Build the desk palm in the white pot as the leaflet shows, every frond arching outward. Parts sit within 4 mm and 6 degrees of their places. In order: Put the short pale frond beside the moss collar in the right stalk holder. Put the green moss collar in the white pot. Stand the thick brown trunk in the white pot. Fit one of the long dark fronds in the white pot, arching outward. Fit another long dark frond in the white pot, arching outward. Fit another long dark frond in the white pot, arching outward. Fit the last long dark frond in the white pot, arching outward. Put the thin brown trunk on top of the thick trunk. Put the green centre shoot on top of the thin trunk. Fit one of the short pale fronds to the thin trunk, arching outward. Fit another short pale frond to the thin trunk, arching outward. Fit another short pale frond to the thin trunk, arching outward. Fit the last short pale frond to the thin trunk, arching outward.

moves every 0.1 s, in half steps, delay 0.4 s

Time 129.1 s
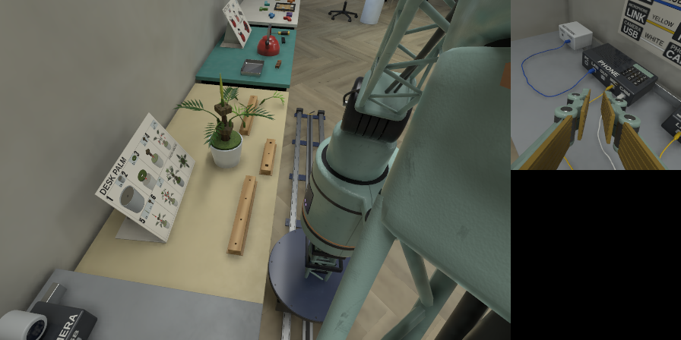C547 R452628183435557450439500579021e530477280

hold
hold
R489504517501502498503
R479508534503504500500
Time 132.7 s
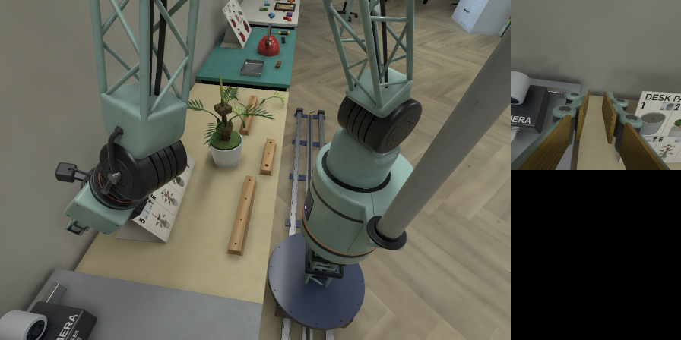C547 R403626329433571519521494598024e497456336

R496496620503532500500
R497496619503532500500
R498498617503530500500
R501496617503530500500
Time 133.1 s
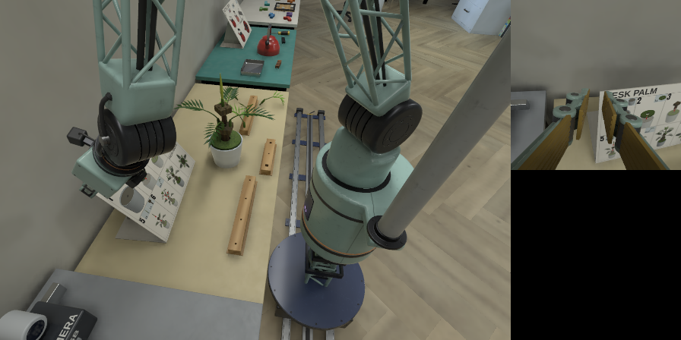C547 R401625353438572531539494592024e494455345

R503500618503532500500
R505500618503532500500
R507502619502532501500
R510502619500530500500
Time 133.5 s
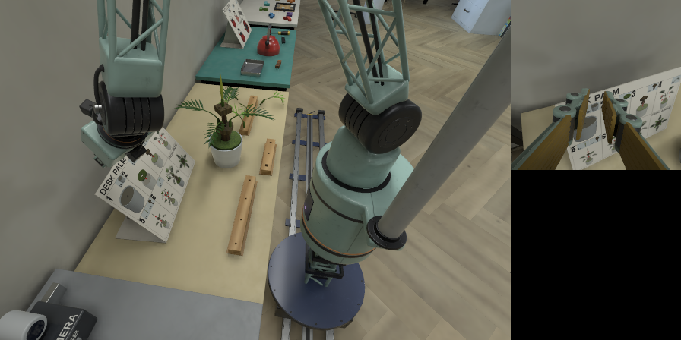C547 R401624378446573542556494582024e491454356

R511504617501530498500
R512504615503530500500
R512506615503530500500
R514510617500530500500
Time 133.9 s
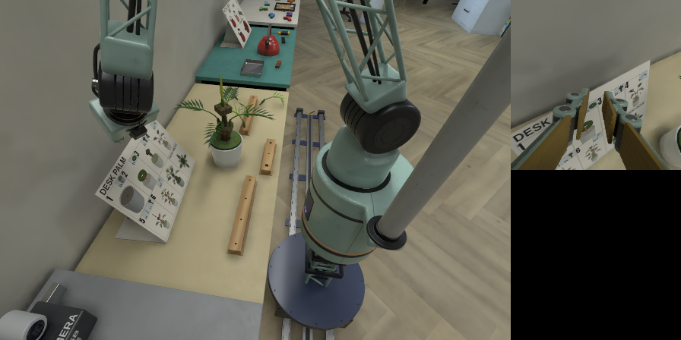C547 R402624402457574552572494569024e488455366

R517512616500530500500
R518512615502528501500
R521514614502528501500
R521516614500528500500
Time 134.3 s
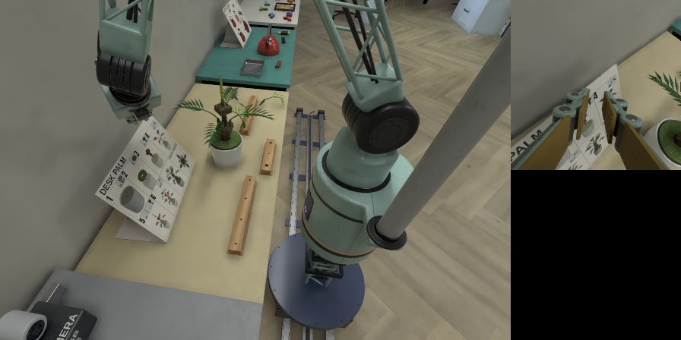C547 R405625426468574559585494553024e484457378

R523518614501528498500
R525518612501528498500
R526520611502526501500
R526524611502526501500
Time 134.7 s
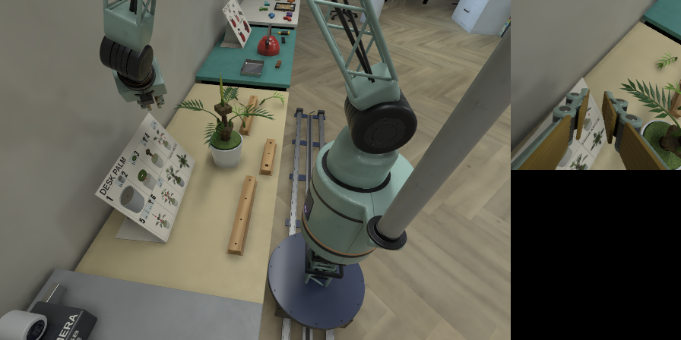C547 R409628449480575563593495535024e480460391

R527526612502526501500
R529528610500526500500
R530528609500524503500
R531530607500524503500
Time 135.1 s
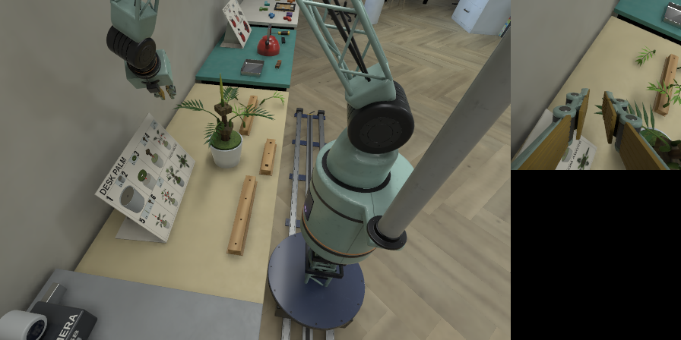C547 R414632473493577564598495517024e476464405

R533534608502522501500
R533536608502522501500
R532538606500522503500
R536538604500522503500
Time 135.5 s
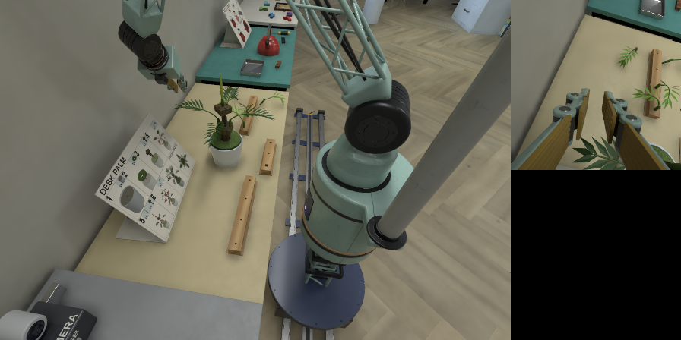C547 R421638495505578563600495499024e473471420

R536542604500520503500
R538546602502520501500
R537546599500518503500
R537548599502518504500
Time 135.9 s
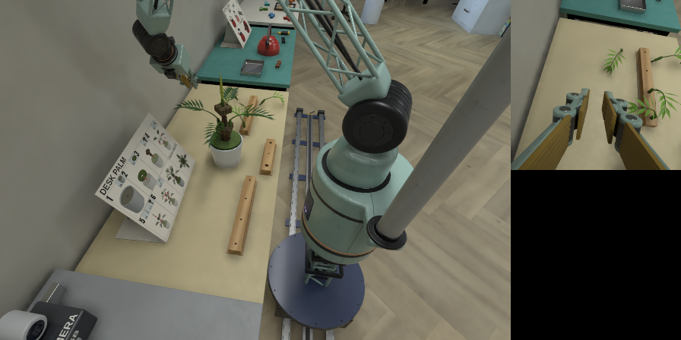C547 R428645517514579560598496482024e471479436

R540550599502518504500
R538554598502518504500
R539556593502516504500
R540558592502514504500
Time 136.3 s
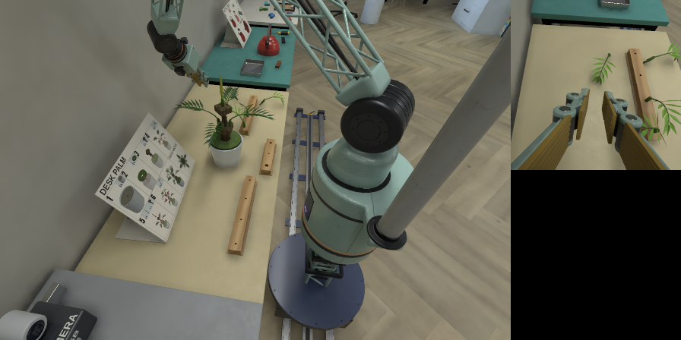C547 R436654538523580556595496468024e471489453

R542562590503514502500
R540564589503514502500
R539568580503510502500
R538570572503506502500
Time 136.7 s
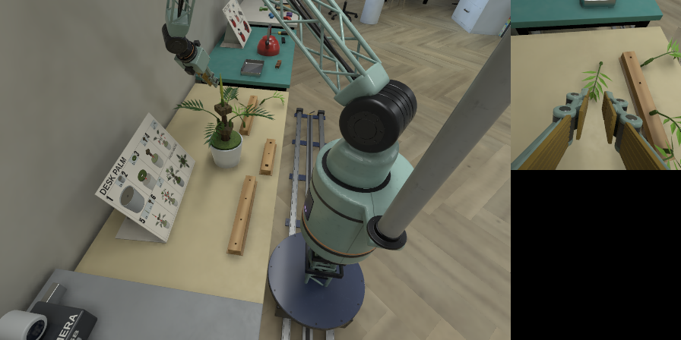C547 R445665558529581552589497455024e472500469

R533570558
R527568546504500501500
R520558536
R517552531
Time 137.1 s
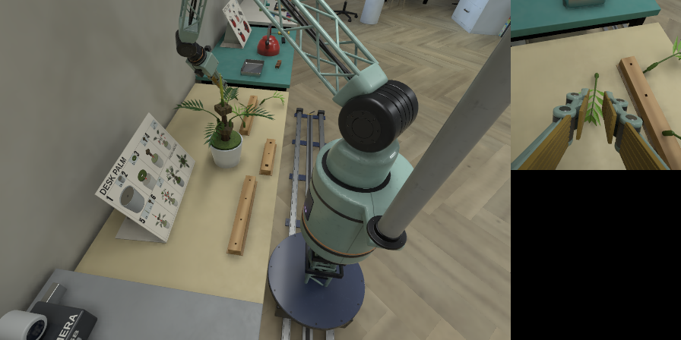C547 R453678575533581548584498446024e474515484

R513540525
R510530520
R505518509
hold
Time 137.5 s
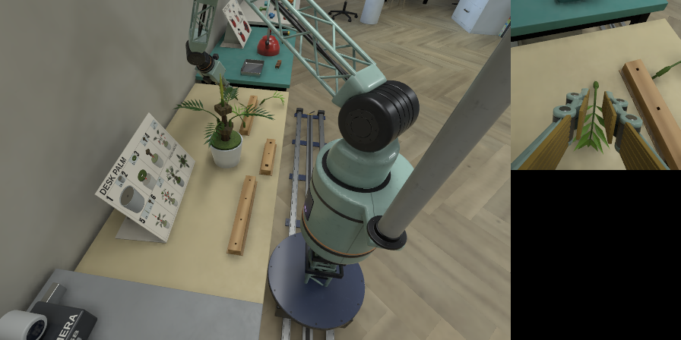C547 R460692586534581548583498444024e476527494

hold
hold
R508512509502500501500
R515526519502500504500
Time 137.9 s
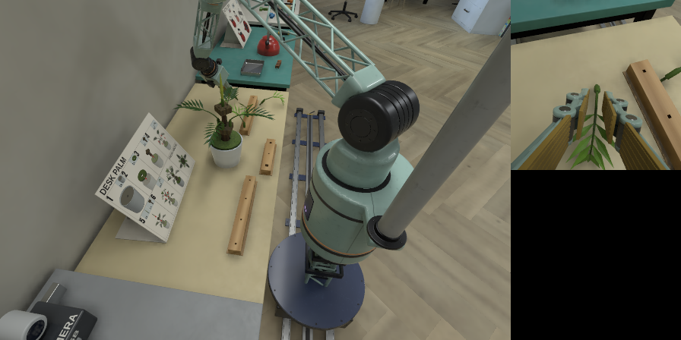C547 R463698590534581548583499444024e477533497

R519538525
R517536523
R512530517
R507520513
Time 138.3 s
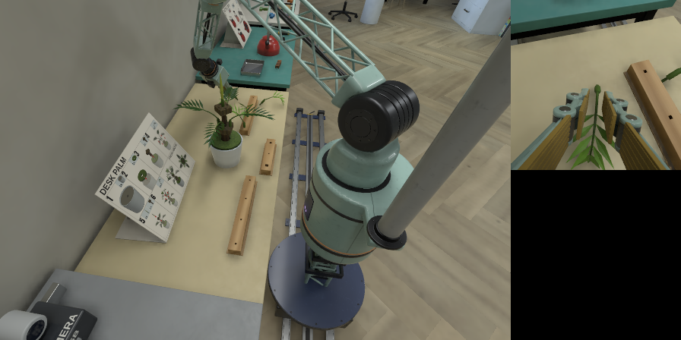C547 R463699590534580549583499444024e477533498

R504510508
R502506504
hold
hold
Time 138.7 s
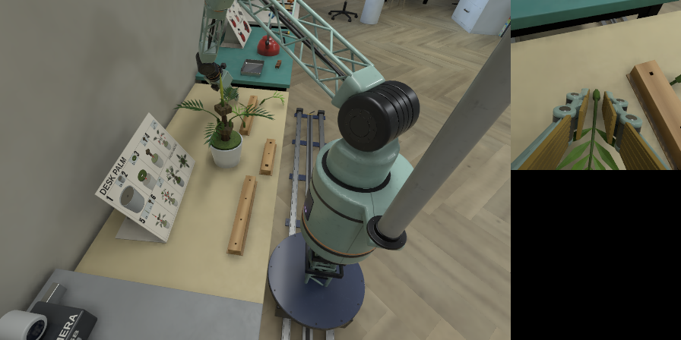C547 R467706595533581549583500444024e479539502

hold
R500500500500500500477
hold
hold
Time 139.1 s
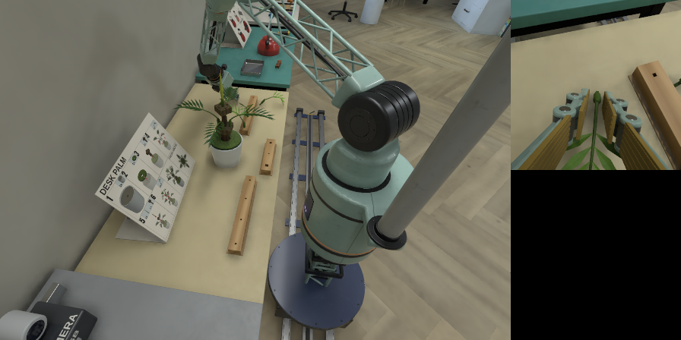C547 R467708596532581550583501444023e479541503

hold
hold
hold
hold
R500496500
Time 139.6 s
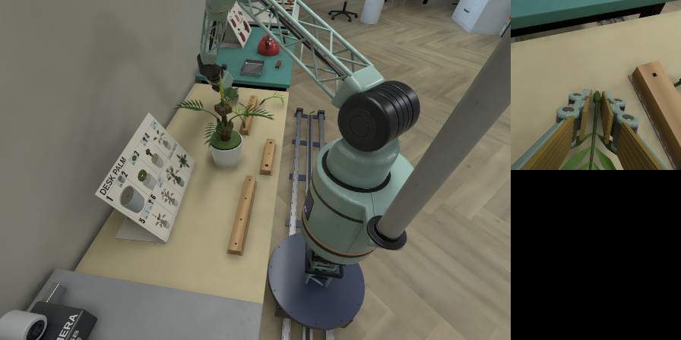C547 R467708596532581550583501444012e479541503

R500488500
R500480500
R500472500
R500464500
R500460500
R500474500
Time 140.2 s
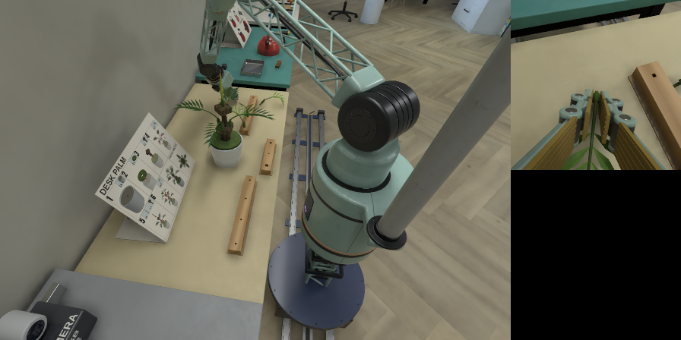C547 R467707596532581550583501444011e479540503

hold
hold
hold
R500484487
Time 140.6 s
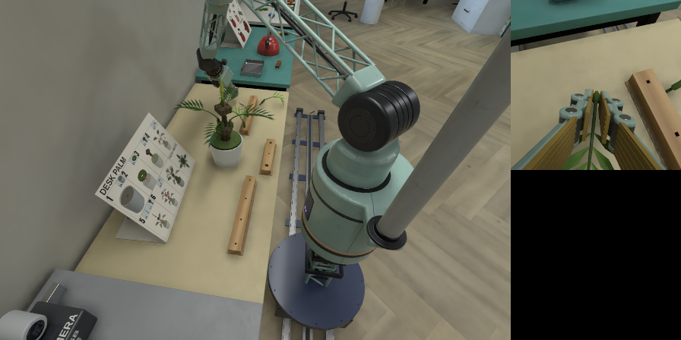C547 R467700596532581550583501445011e481534501

R500468474500504500500
R498450460500510503500
R495444454499516504500
R494432442498522506500
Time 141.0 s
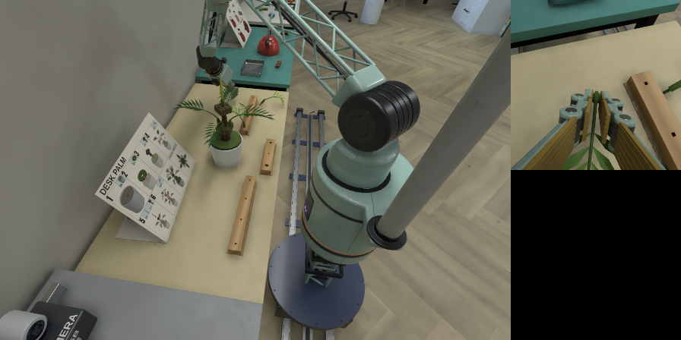C547 R467699596532581550583501444011e481533501

R494420435497528508500
R494414432497534510500
R492412431496538512500
R491414433496540512500
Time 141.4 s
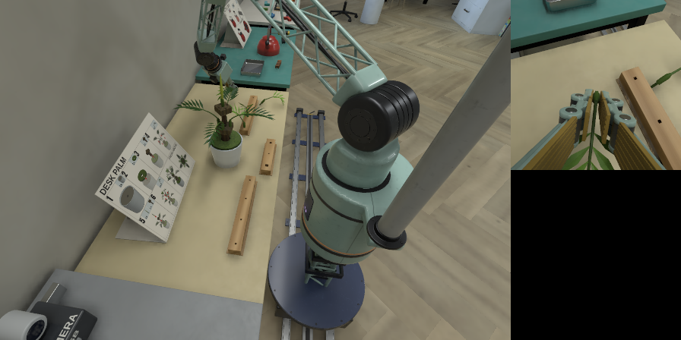C547 R466690589533581549580504440011e481524496

R493418434493540512500
R494424435493540512500
R494428435495540514500
R493432437496540512500
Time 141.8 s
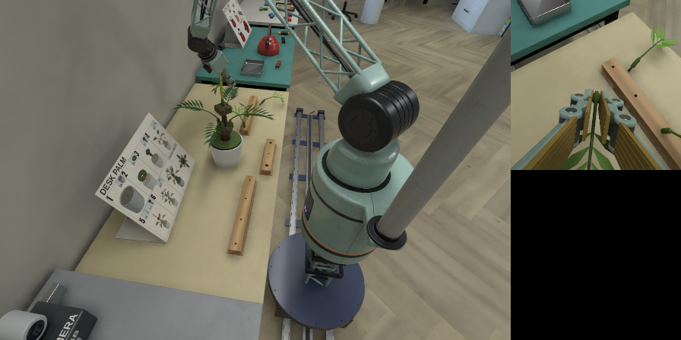C547 R465673575535583543566511425011e482508486

R496434436496538512500
R496440436495538514500
R497444435496538515500
R496446434496538515500
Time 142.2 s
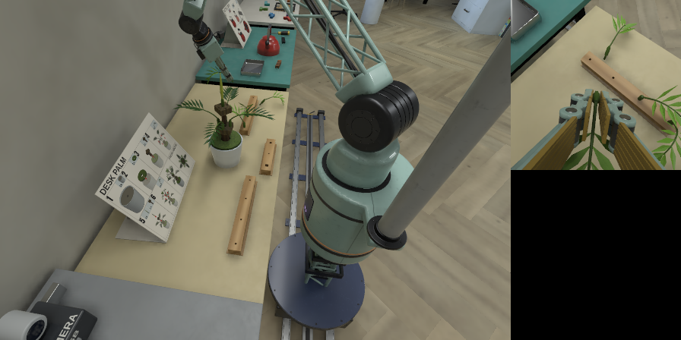C547 R463657562536588532542516411011e486494477

R497448432495538514500
R498452430495538514500
R498458430496538515500
R498460428496538515500
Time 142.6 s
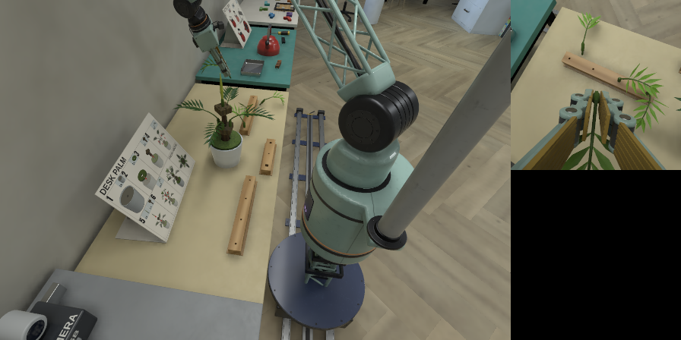C547 R462644549534591523516519403011e491483469

R499462426495538516500
R501466423495538516500
R501470420495538516500
R501472417496538515500
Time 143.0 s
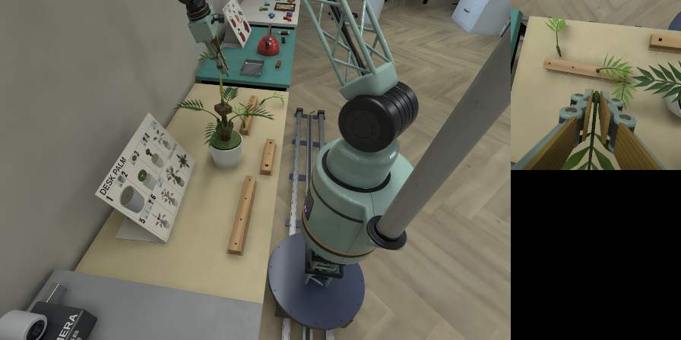C547 R462635534529595515489519403011e497473461

R500474414496538515500
R502478408496538515500
R503484404496536515500
R504490402496536515500
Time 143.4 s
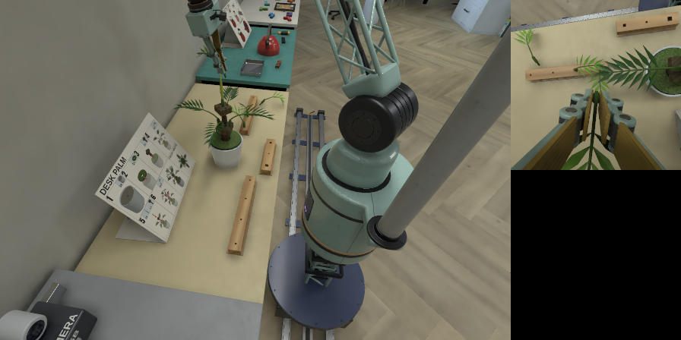C547 R461627519521597509462517409011e504463451

R506494401496534515500
R506500406496528512500
R505508415496524512500
R502518431495518509500
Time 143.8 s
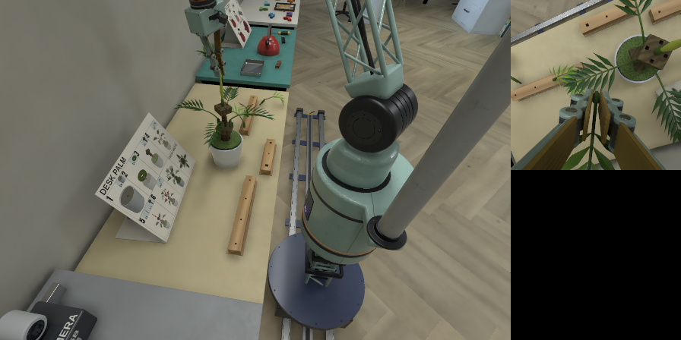C547 R462623500512599506438512423011e511454440

R505524448495514506500
R502530471
R500530490
R498520499
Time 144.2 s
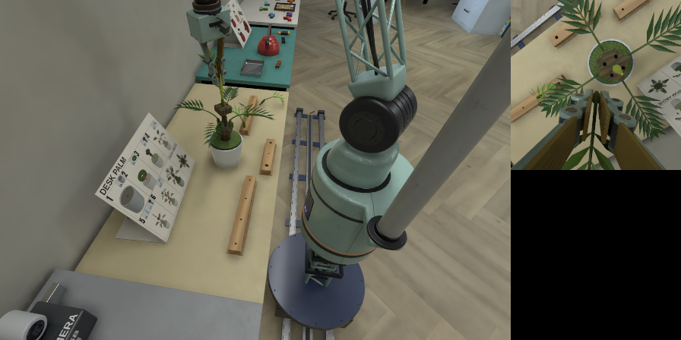C547 R463623481504600505422506437011e517448429

R500508500
hold
hold
hold
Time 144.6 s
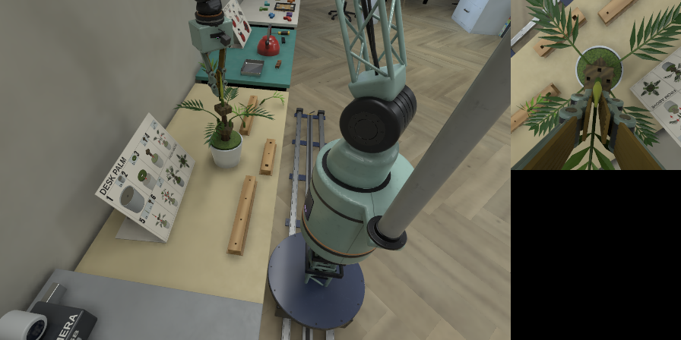C547 R463629474502600503419503442011e515448429

R501502498500500503500
R501504498502500504500
R501506498
R500508500
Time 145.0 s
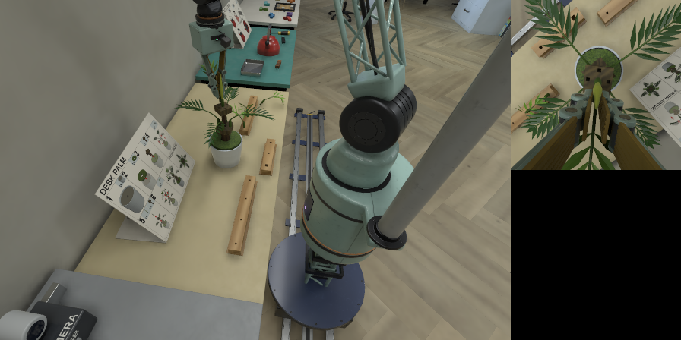C547 R463630474502600502419503442011e514449430

R499512502
R500512500
R500512500
R500510500
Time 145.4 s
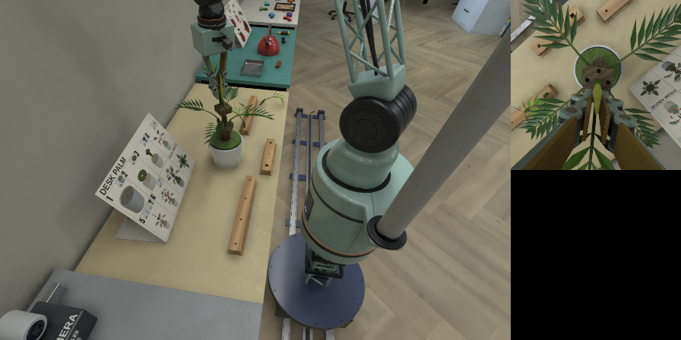C547 R463631474500600503419502442011e515448429

R500510500
R500510500
R500510500
R500512500
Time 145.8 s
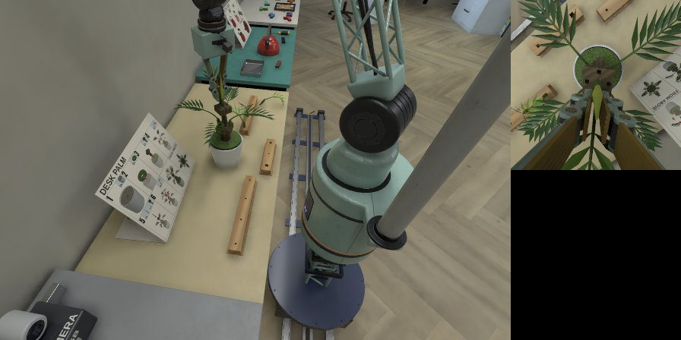C547 R463633474500600503419502442011e513449431

R500512500
R500510500
R500500500
hold
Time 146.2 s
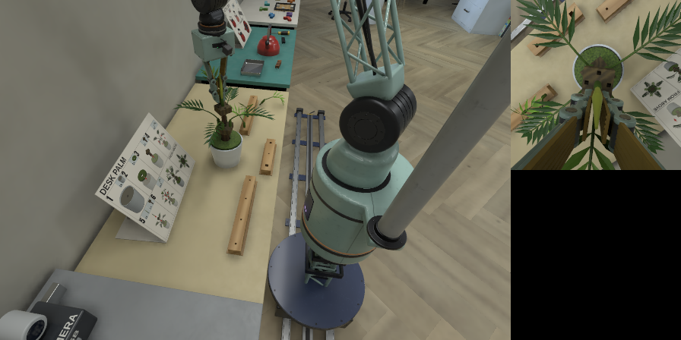C547 R463635474500600503419502442011e512450432

hold
hold
hold
hold
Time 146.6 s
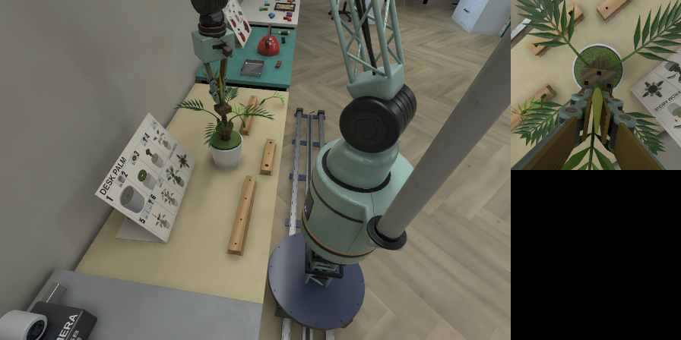C547 R463636474500600503419502442011e511451432

hold
hold
R501500498500500500514
R501500498500500500507
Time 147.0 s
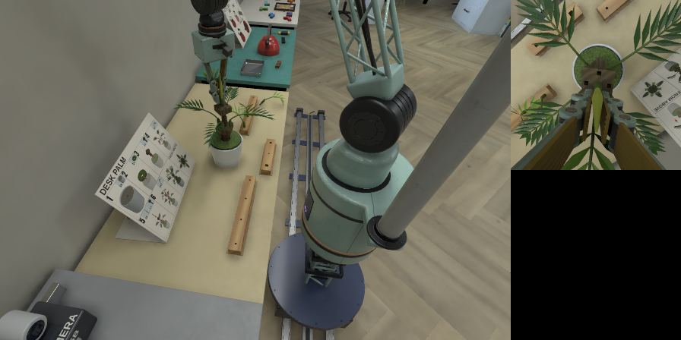C547 R463636474500600503419502442011e511451432

hold
hold
hold
hold
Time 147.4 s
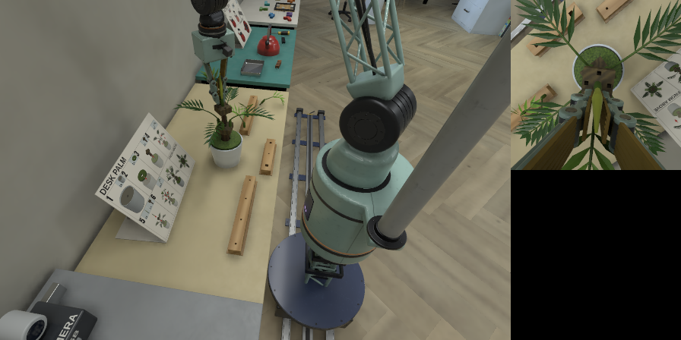C547 R463636474500600503419502442017e511451432

hold
R500492500
R500484500
R500468500
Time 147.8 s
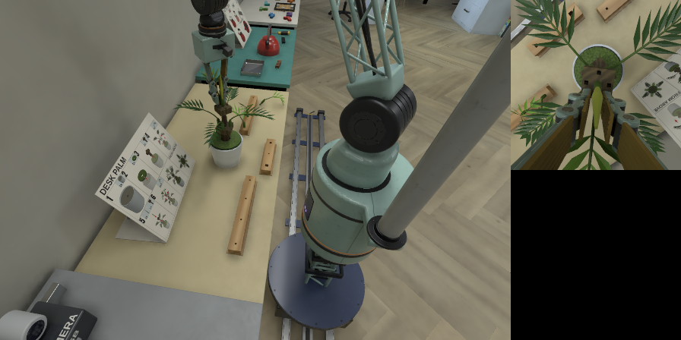C547 R463636474500600503419502442018e511451432

R498456499
R498446499
R500446500
R499456502
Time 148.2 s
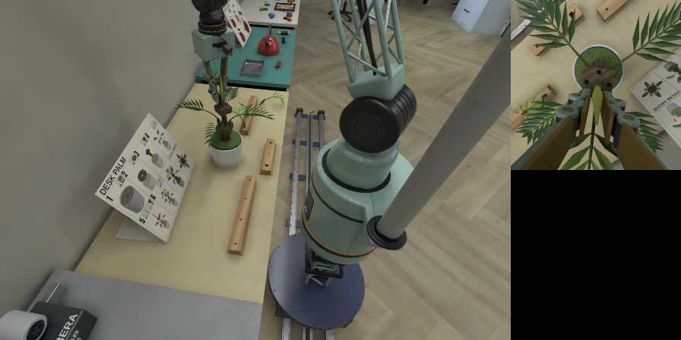C547 R463634474500600503419502442018e512450432

R500472500
R499488502
hold
hold
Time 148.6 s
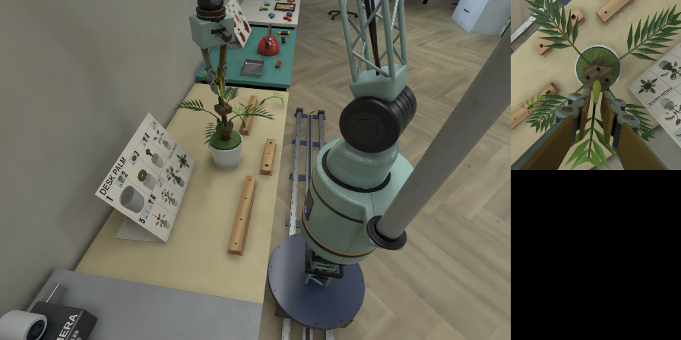C547 R463623474499600504419502442018e519446426

hold
R502482501499500502500
R506464505500498503500
R518450516502498507500
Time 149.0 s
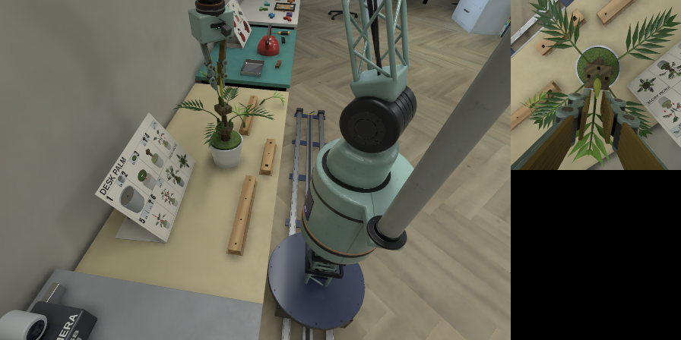C547 R463621474500600503419502442018e521444424

R530448530503498510500
R545450550501496511500
R553454566500496510505
R556468581500494510500
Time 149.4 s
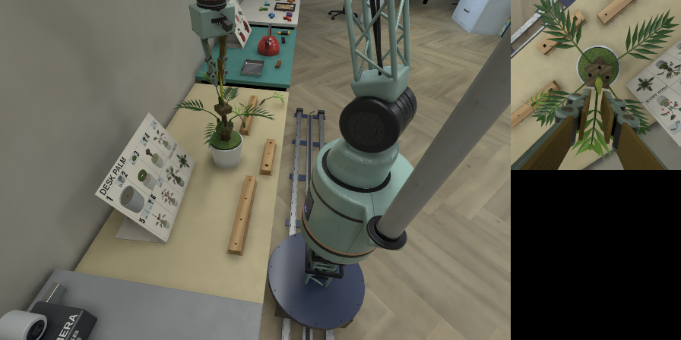C547 R464616475498600503419501441018e524443423

R557480590500492510500
R555496595501490508500
R550508599501488508500
R543524601501484508500
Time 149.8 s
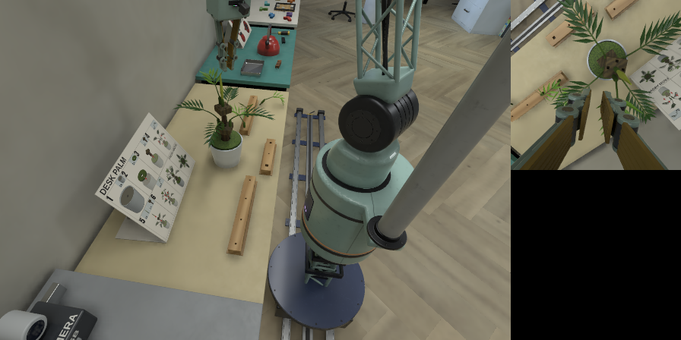C547 R473606486490599504421494439020e537439420

R542536600503480510500
R538548595503478510500
R535556592504478511500
R532562590506476512500
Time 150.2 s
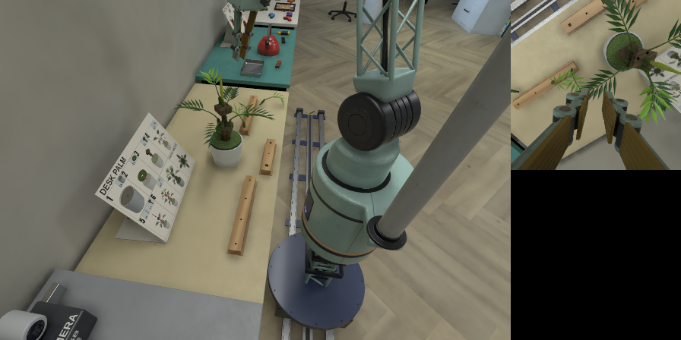C547 R484605505481598501427487433023e543440429

R530570586507476513500
R528574582507474513500
R526578578509474515500
R525580575511476516500
